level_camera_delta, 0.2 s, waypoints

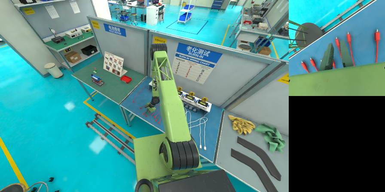R 27 1039 538, -39 87 -31, -62 0 79, 21. Base. Head -10 52. Camera 1088, 0 79 62, 100 0 0

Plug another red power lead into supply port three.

R498507498500499500500 B500500500
